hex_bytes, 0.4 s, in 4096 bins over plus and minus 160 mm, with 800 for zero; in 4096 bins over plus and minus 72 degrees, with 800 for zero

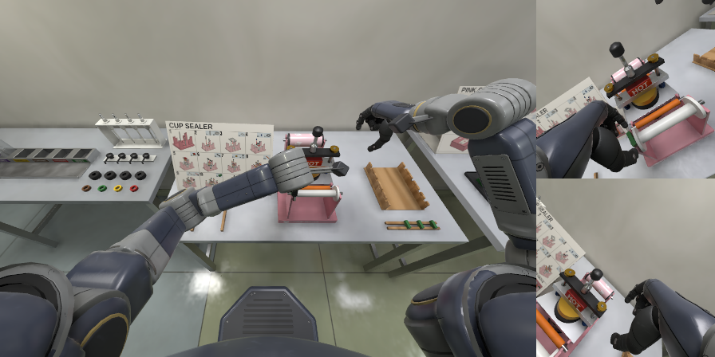R 268 318 394, -7 97 24, -25 -25 94, 38, tips 15 10 124, 15 83 125, 6 44 74, -10 40 66, -21 39 60. L 78 450 321, 11 99 0, 0 0 -100, 25, tips 15 -19 124, 15 -75 126, 6 -44 74, -10 -40 66, -21 -39 59. Base. Head 0 52. Camera 1414, 0 79 61, 100 0 0

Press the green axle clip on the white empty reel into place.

80080080080080080099F8008008008008008008008008008008008008008008007F28538318047FB804BDF800800800800800800800800800800800800800800800800800800800800
